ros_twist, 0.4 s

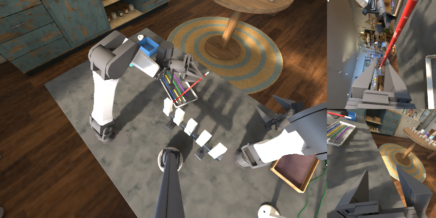R 280 -361 122, 84 42 -35, 55 -69 48, 75. L 346 -78 139, -7 -100 -5, 7 5 -100, 26. Camera -96 11 627, 47 8 -88, 17 -99 0

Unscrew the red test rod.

right_twist: {linear: {x: 0.000, y: 0.000, z: 0.000}, angular: {x: 0.00, y: 0.00, z: 0.00}}
right_gripper: {position: 0.075}
left_twist: {linear: {x: -0.006, y: 0.002, z: -0.011}, angular: {x: -0.29, y: 0.28, z: -0.03}}
left_gripper: {position: 0.000}
